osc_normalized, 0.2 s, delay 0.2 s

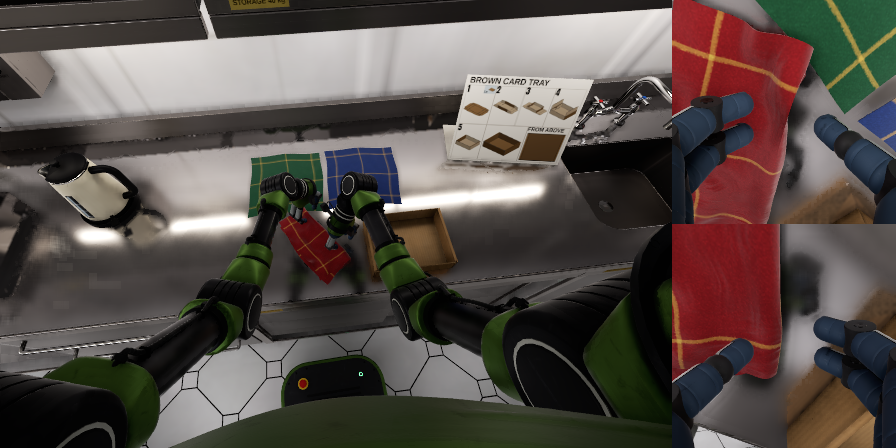R 515 -90 55, 3 -4 -100, 61 -79 5, 40, tips 0 -29 145, 12 28 146, -12 28 147. L 635 5 54, 3 -4 -100, 63 -78 5, 40, tips 0 29 145, 12 -28 146, -12 -28 147. Base. Camera 100 -10 928, 48 -7 -88, -15 -99 0

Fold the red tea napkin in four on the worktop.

[-0.024, 0.026, 0.074, 0.010, 0.011, -0.165, 0.35, 0.000, 0.000, 0.000, 0.000, 0.000, 0.000, 0.000, 0.000, 0.000, -0.021, 0.028, 0.072, 0.000, 0.000, 0.000, 0.36, 0.000, 0.000, 0.000, 0.000, 0.000, 0.000, 0.000, 0.000, 0.000, 0.000, 0.000, 0.000]
